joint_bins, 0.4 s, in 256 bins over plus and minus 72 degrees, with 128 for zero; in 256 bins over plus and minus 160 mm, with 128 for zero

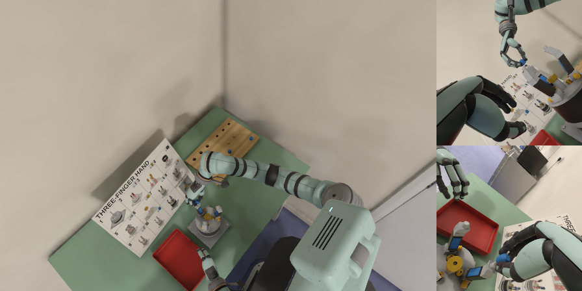R joints 54 21 -19 95 100 -117 24, 500 -46 1026, -7 1 -100, 39 92 -1, 8, tips 13 29 104, 20 50 105, 5 49 105. L joints 44 62 -85 141 -21 -77 119, 379 95 955, 62 -32 -72, -64 32 -70, 24, tips 13 -21 104, 18 -58 105, 4 -58 105. Torso joints 283. Base. Camera 196 250 2086, 30 -44 -85, -84 -54 -1

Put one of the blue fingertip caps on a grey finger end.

128 128 128 128 127 129 127 0 128 128 128 128 128 128 128 128 128 128 128 128 128 128 128 128 76 128 128 128 128 128 128 128 128 128 128 128 128 128
